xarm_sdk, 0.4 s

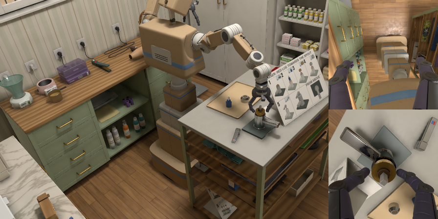R -114 -760 976, 0 0 -100, -62 79 0, 53, tips 0 -35 146, 0 34 146. L 321 128 1147, 0 0 -100, 0 -100 0, 126, tips 0 75 146, 0 -74 147. Base. Camera -1322 -1505 2035, 49 65 -58, 72 -68 -14
right.set_servo_cartesian([-113.7, -760.1, 976.1, -179.7, -0.1, -141.8])
right.set_gripper_position(357)
right.move_thumb(0.0, -35.1, 145.6)
right.move_index(0.0, 34.4, 146.4)
left.set_servo_cartesian([321.4, 128.0, 1147.2, -180.0, 0.2, 0.1])
left.set_gripper_position(850)
left.move_thumb(0.0, 74.5, 146.0)
left.move_index(0.0, -74.0, 146.6)
base.move(0.0, 0.0, 0.0)

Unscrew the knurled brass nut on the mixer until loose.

right.set_servo_cartesian([-115.0, -759.8, 976.1, -179.7, -0.1, -194.9])
right.set_gripper_position(359)
right.move_thumb(0.0, -35.3, 145.6)
right.move_index(0.0, 34.3, 146.4)
left.set_servo_cartesian([321.6, 127.9, 1147.1, -179.9, 0.2, 0.1])
base.move(0.1, 0.0, 0.0)
